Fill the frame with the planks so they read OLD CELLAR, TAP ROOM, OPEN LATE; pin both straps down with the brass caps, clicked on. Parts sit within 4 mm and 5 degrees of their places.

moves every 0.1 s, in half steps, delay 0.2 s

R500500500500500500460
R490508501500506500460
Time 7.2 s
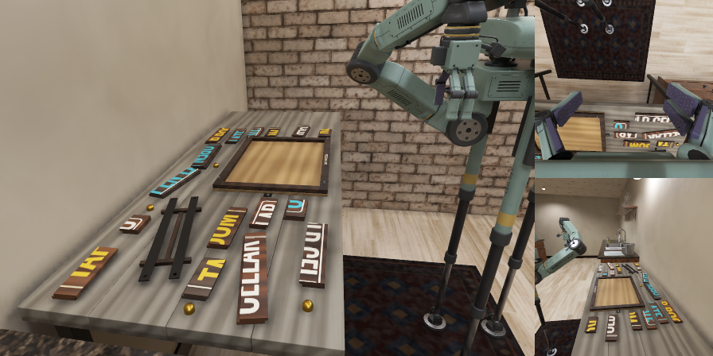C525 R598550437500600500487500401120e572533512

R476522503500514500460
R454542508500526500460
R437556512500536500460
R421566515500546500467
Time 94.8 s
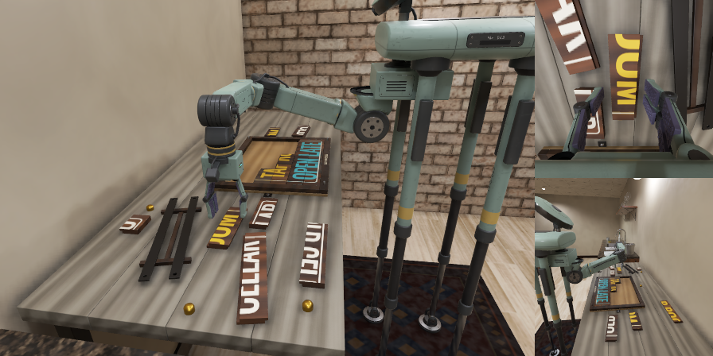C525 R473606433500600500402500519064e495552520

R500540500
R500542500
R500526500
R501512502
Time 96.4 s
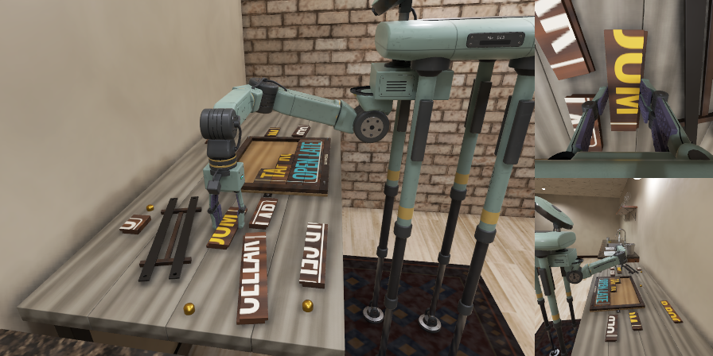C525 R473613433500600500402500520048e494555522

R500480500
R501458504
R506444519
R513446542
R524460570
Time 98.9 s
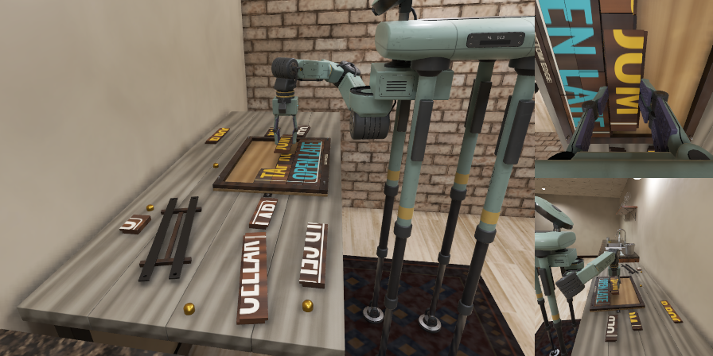C525 R515600552499600499402500518048e578557611

R516520550e553504494
R507518523e529486491
R502514508e516480491
R500508500
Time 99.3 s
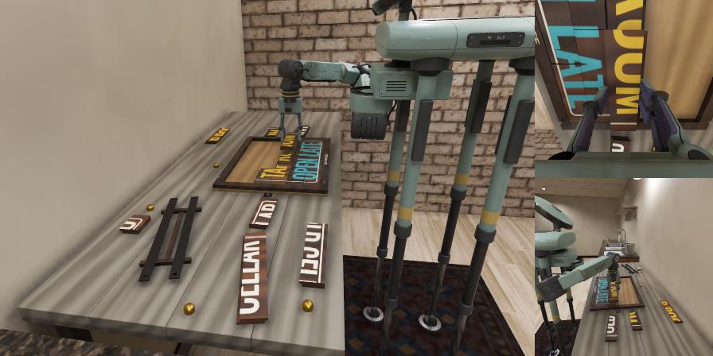C525 R520604566500600500402500518048e596559610

R498504501
hold
hold
hold
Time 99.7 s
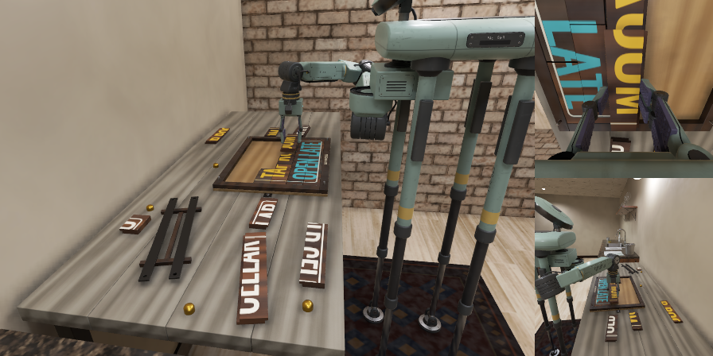C525 R520605566500600500402500518048e598556609

R499504503504500499500
R499506504508500498500
R499508503
R499510498
R499508496
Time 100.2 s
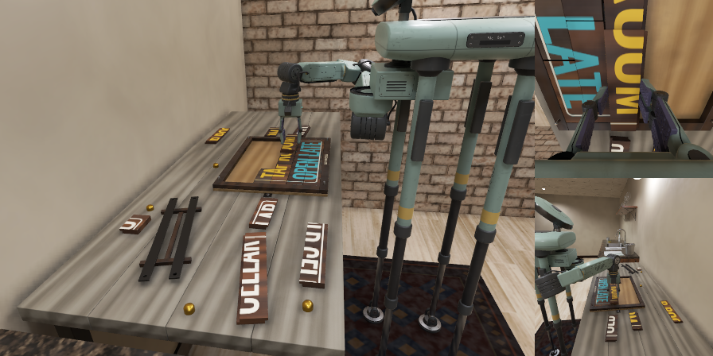C525 R519606567501600503402500518048e597555609

R498504494
R499502496496500501500
R500504500494500502500
R501506504494500502500
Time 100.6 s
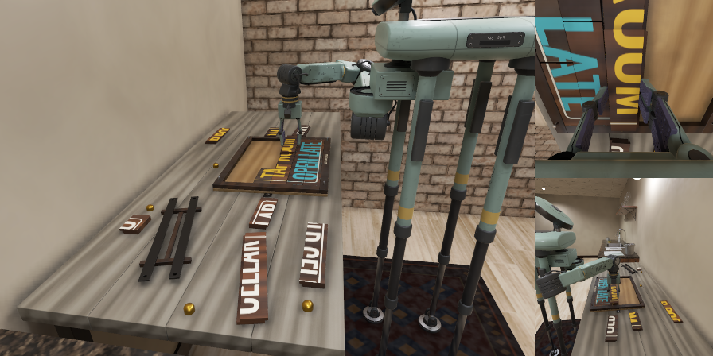C525 R519608566501600503402500518048e596555609

R501508504
R501506502
R500504500
R502502499
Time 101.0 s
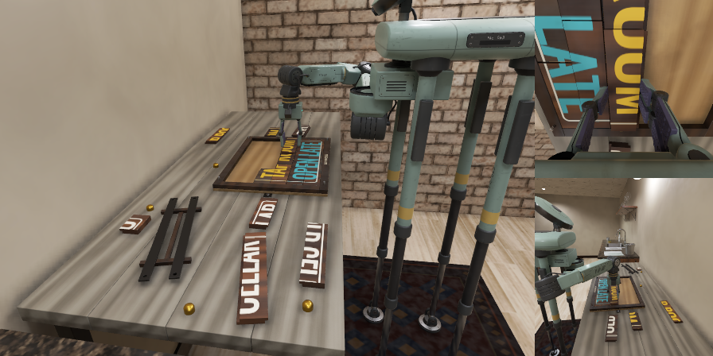C525 R519609566500600500402500518048e598558610

hold
hold
hold
R500502500500500500516
hold
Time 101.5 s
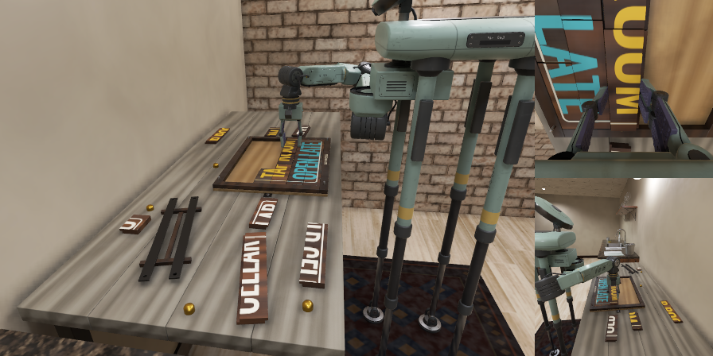C525 R520609566500600500402500518048e598558610

hold
hold
hold
hold
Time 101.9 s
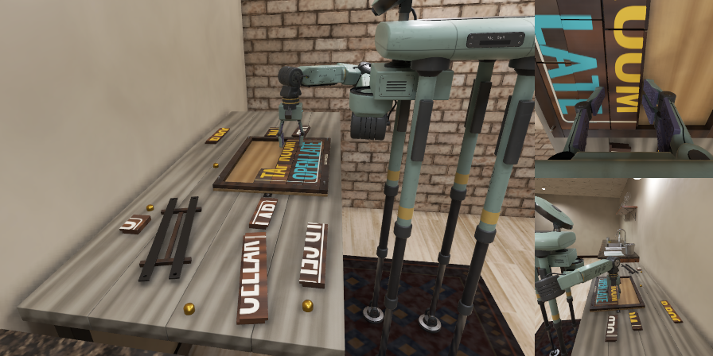C525 R520610566500600500402500518064e598558610

R500492500
R500480500
R497470511
R491466532
R483470558
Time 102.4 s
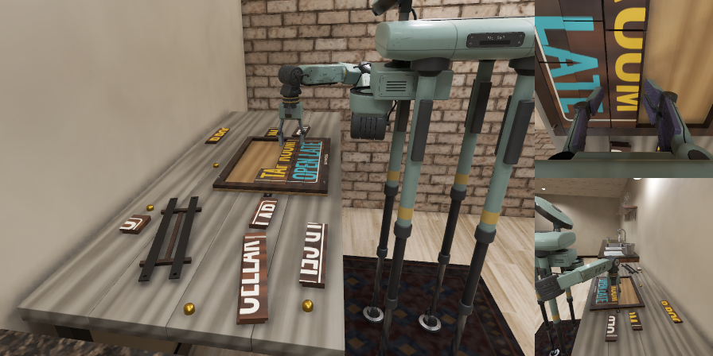C525 R519607566500600500402500518064e598557609

R474480584500502500500
R468490605
R463496621e499494498
R461500628e494474494
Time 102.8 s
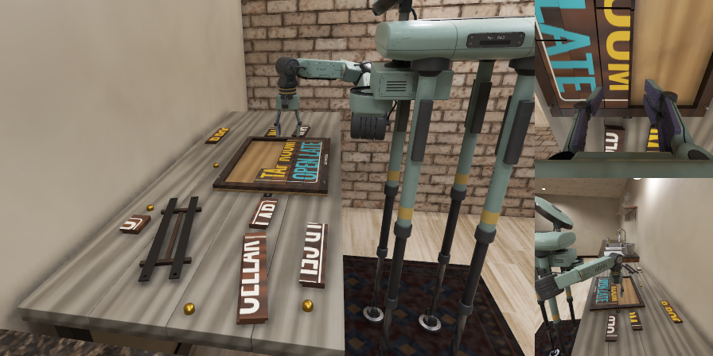C525 R515602580500600500402500519064e599559610

R462500630503502501500e485482499
R464502623
R466508612503502501500
R472512589
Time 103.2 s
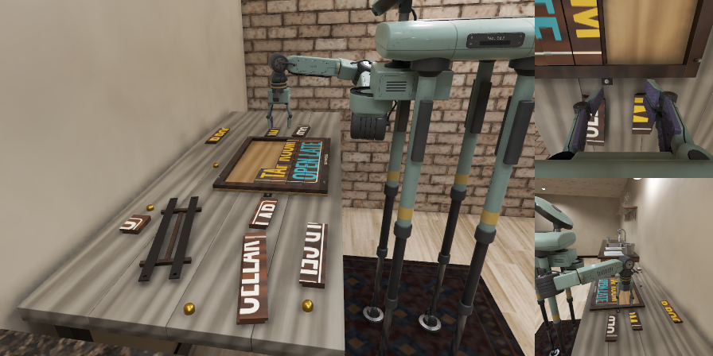C525 R508601606500600499402500520064e596556610

R480514563
R489516537
R494514514
R499510503
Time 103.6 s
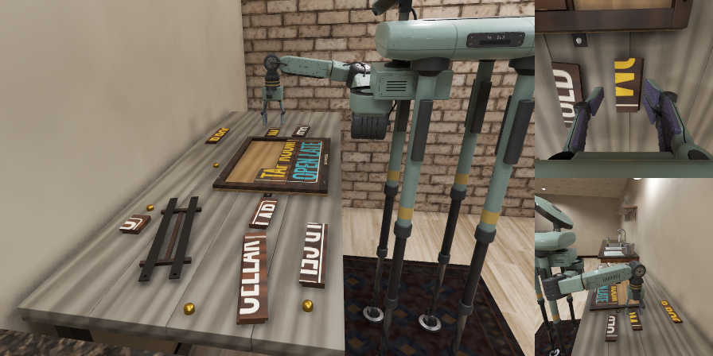C525 R503604622500600499402500520064e591559611

R499506498
hold
hold
hold
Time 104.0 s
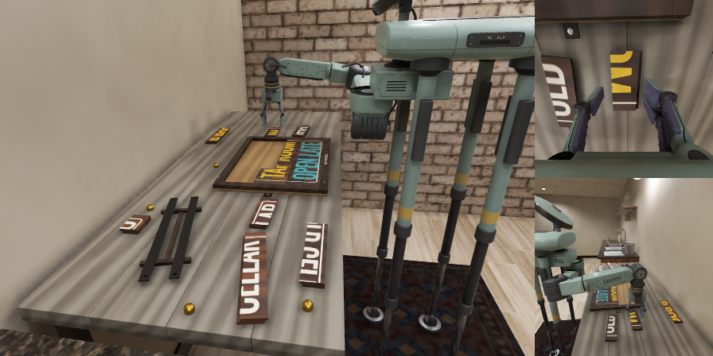C525 R502605623500600500402500520064e591559611

hold
R497520499
R497538499
R497540499
R500526500500502500500
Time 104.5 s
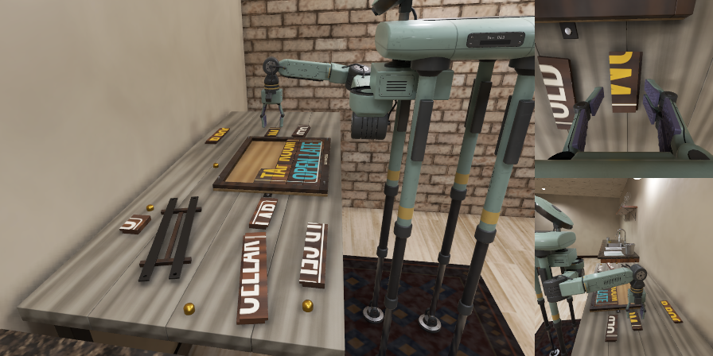C525 R502608623500600500402500520064e591560611

hold
hold
R500500500
R500500500500500500474
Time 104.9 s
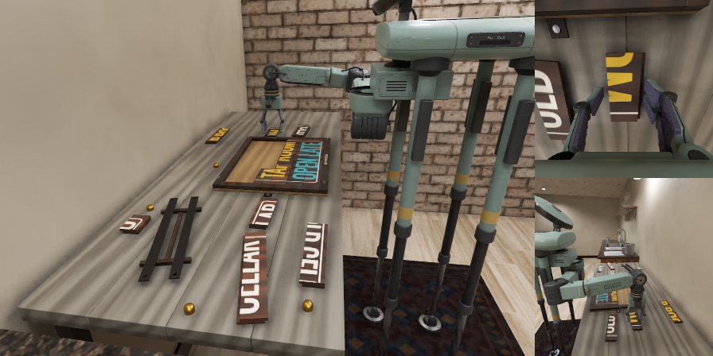C525 R502613623500600500402500521064e591563612

hold
hold
hold
hold
hold
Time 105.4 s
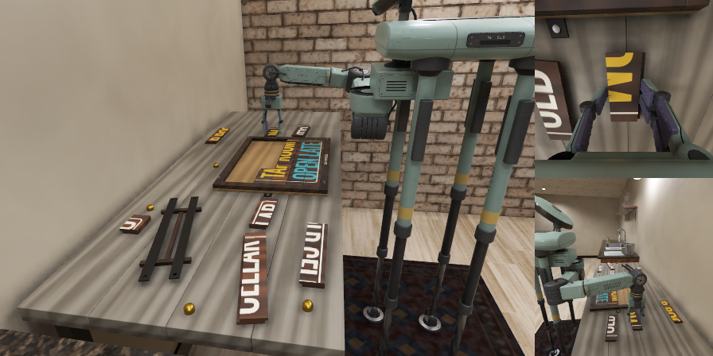C525 R502613623500600500402500521049e591563612

hold
hold
hold
hold
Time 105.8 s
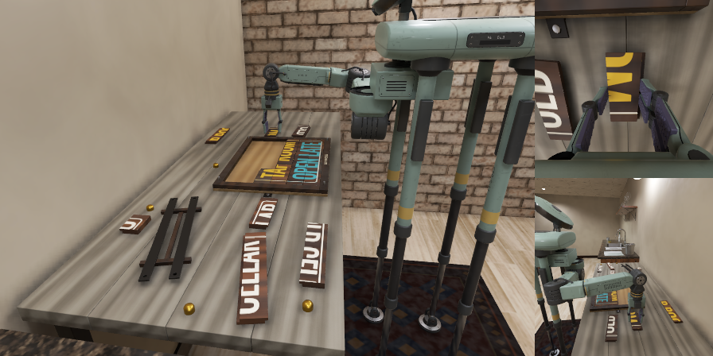C525 R502613623500600500402500521048e591563612

R500480500
R499458498
R501444483
R505448463
R508460439500498500500
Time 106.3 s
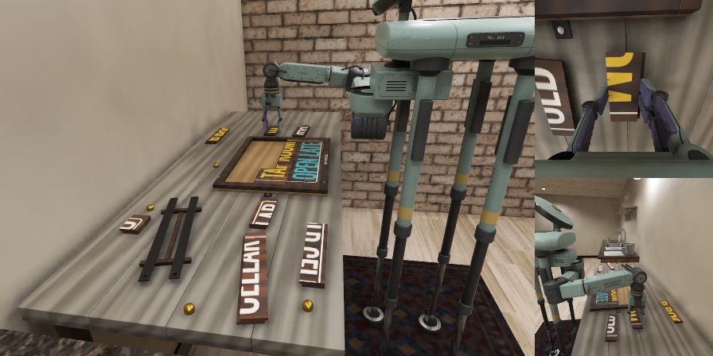C525 R502609623500600500402500521048e591561612

R510474419
R513488401
R513496395497498499500
R512500391
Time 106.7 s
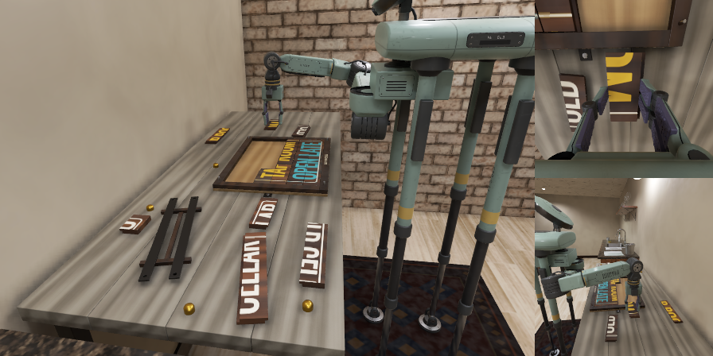C525 R504600609499600501402499520048e593555610

R511500389
R512504400
R511510415
R507518435497498499500
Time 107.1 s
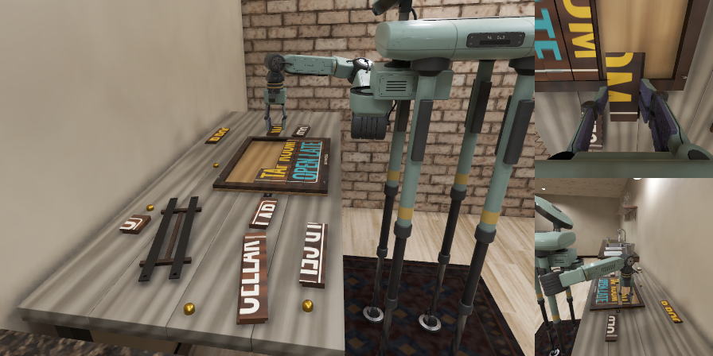C525 R506600589500600500402500519048e593553609

R504520459e491494499
R502518479e496498499
R501514491
R499510498
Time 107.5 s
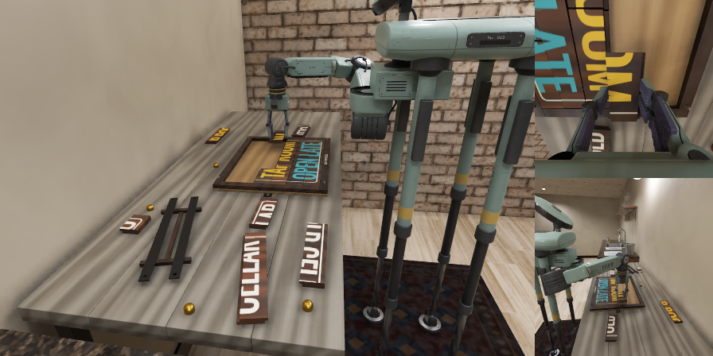C525 R508603575500600500402500518048e591551609

hold
hold
R501500502
hold
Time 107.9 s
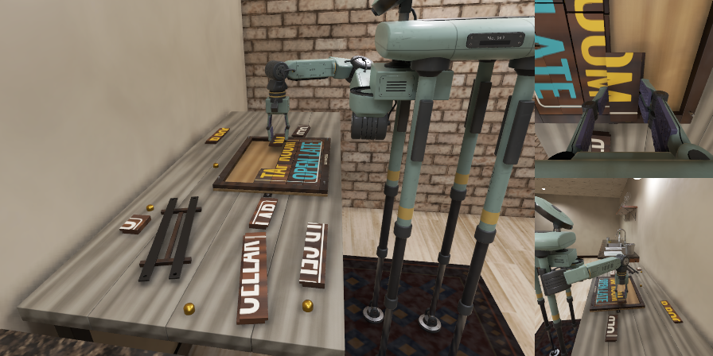C525 R508605574500600499402500518048e590552609

hold
hold
R502506499
R502512499
R502516499
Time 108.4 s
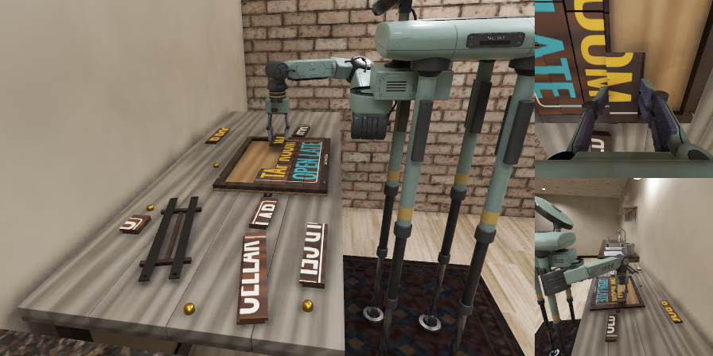C525 R508605574500600499402500518048e591552609

R500518500501500502500
R500516500
hold
R503502501
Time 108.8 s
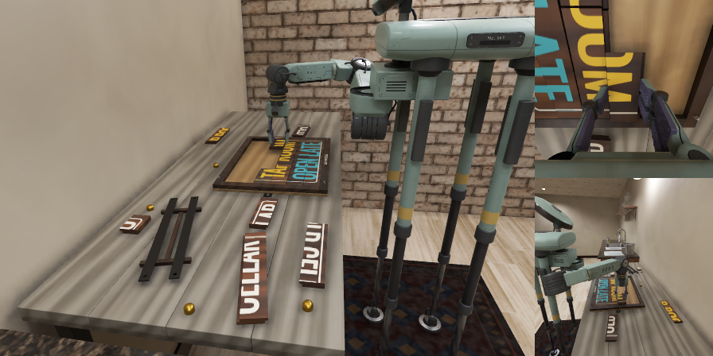C525 R508609574500600500402500518048e591553609

R503500503
R503500503
hold
hold
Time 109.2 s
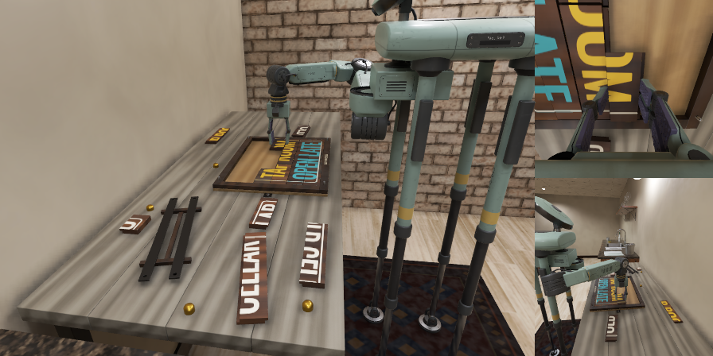C525 R508609575500600500402500518048e592554610

R500502500502500499516
hold
hold
hold
hold
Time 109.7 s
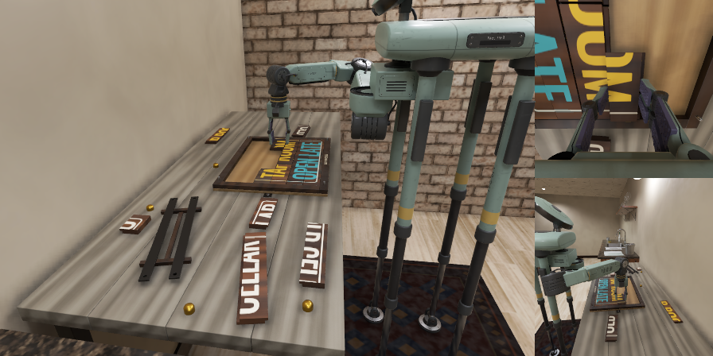C525 R508609575500600500402500518048e592554610

hold
hold
hold
R500492500
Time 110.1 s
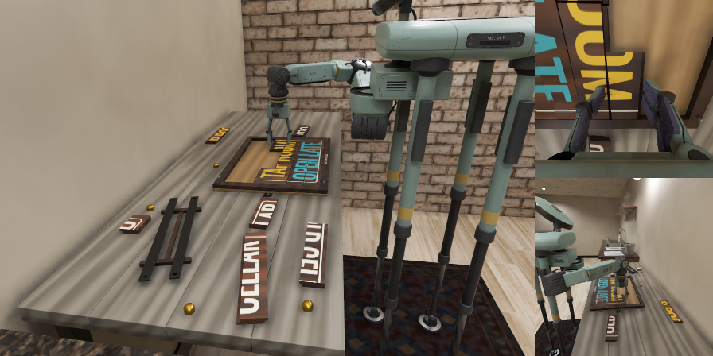C525 R508610575500600501402500518064e592554610

R500480500
R492470507
R476466518
R453470532
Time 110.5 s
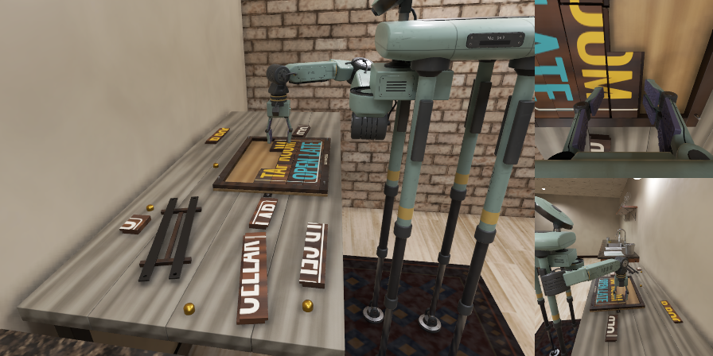C525 R508607575500600501402500518064e591553609

R432480545
R415490556500502500500
R405496564500502500500
R396498569
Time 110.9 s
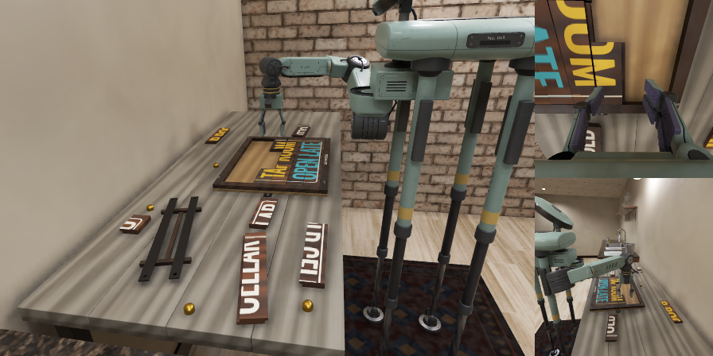C525 R498602582500600500402500518064e581551609

R395502571
R395502571
R395502571
R396500569
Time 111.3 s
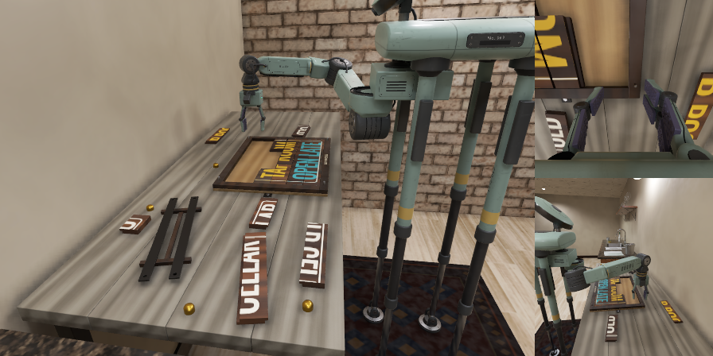C525 R479601594501600499402501519064e567553609

R396500569503502501500
R403504565
R412508560
R428512550503500503500
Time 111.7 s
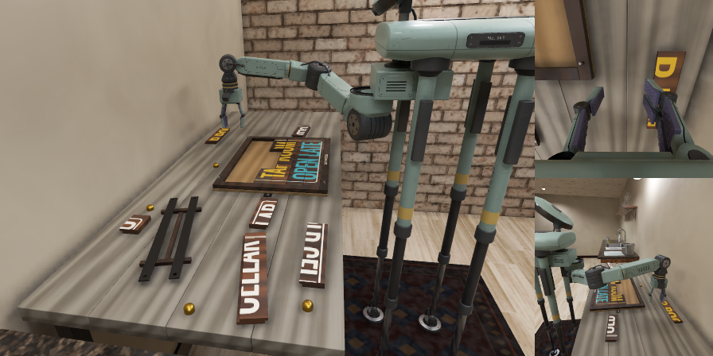C525 R455601610501600499402502520064e540556601

R448514535
R471516520
R488514508
R497512503
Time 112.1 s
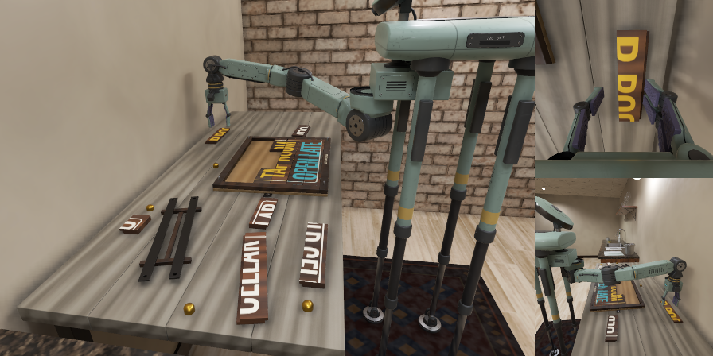C525 R442603619501600499402501520064e526559593

hold
hold
hold
R500500500
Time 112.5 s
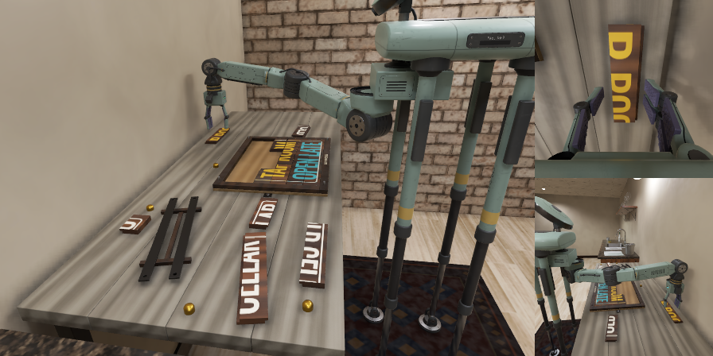C525 R441605620500600500402500520064e526560593

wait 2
R497520499
R497538497
R499542498
R500528500
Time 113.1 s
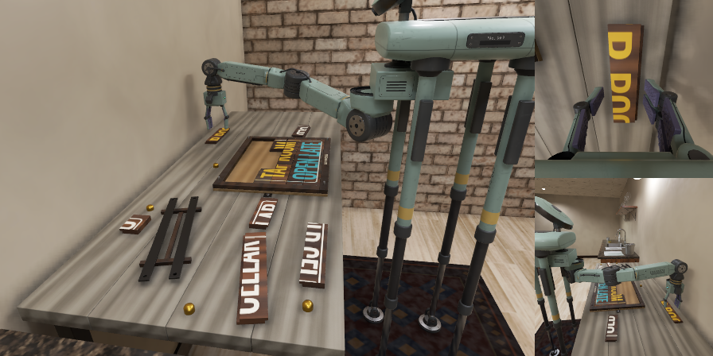C525 R441608619500600500402500520064e527562594

R500514500
hold
R500500500
R500498500500500500474
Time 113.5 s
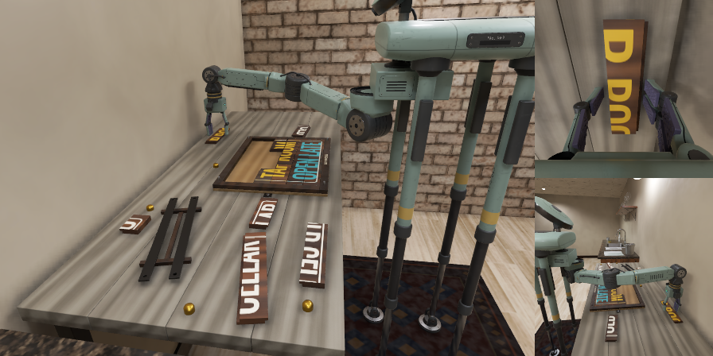C525 R441613619500600500402500520064e527563595

hold
hold
hold
hold
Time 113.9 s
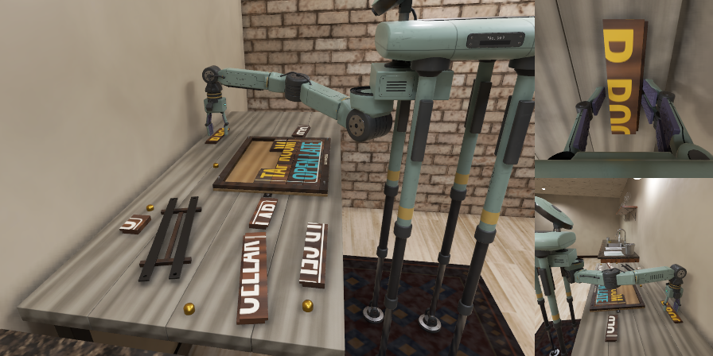C525 R441613619500600500402500520056e527563595

hold
hold
hold
hold
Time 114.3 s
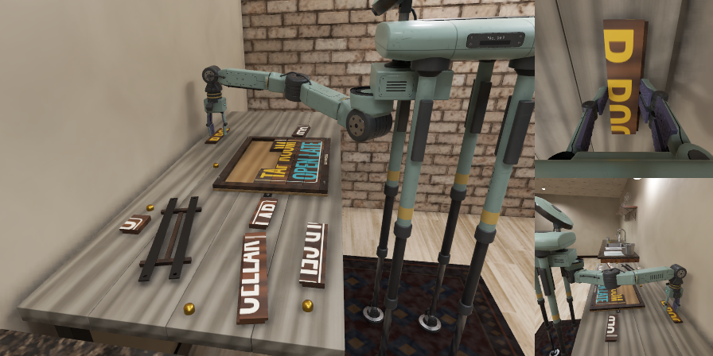C525 R441613619500600500402500520048e527563595

hold
R500480500
R503458497
R513444481
R526448462
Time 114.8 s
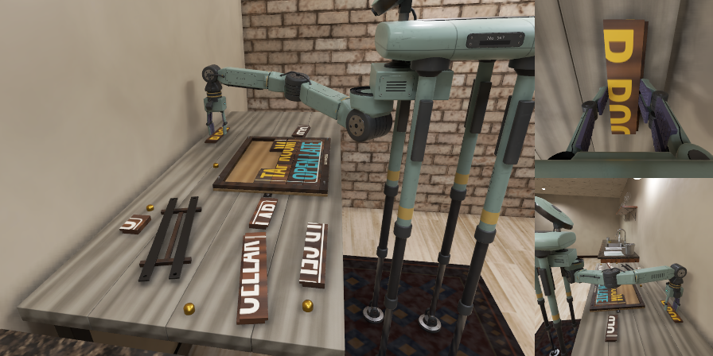C525 R441610619500600500402500520048e527563595

R544460440
R560474418
R571488402
R575496394
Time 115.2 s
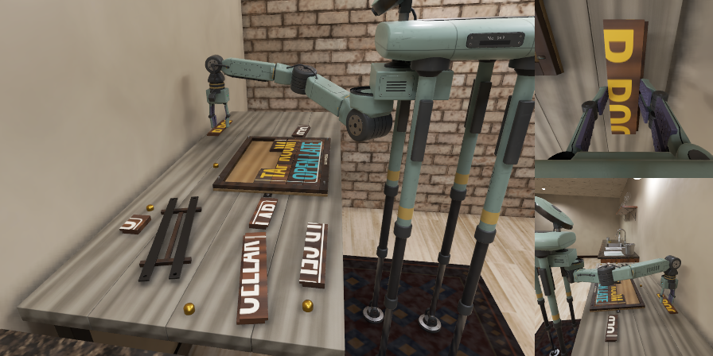C525 R449601608499600501402499520048e538555600

R580500388
R580498388
R581498386
R581500386497498499500
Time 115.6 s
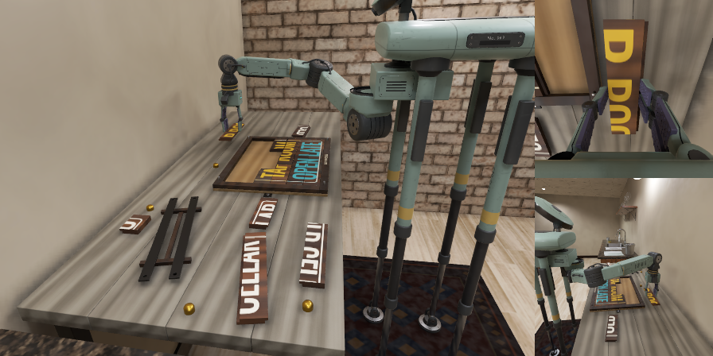C525 R465600586499600501402499520048e553552605

R579502387
R579500387e527478498
R579500385
R579500391e499508503
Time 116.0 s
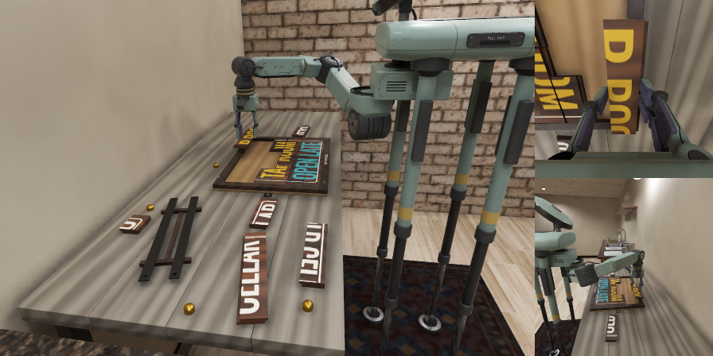C525 R482600562499600501402499519048e561548606

R571504400e487518504
R561510414497498497500
R546516435
R532520454
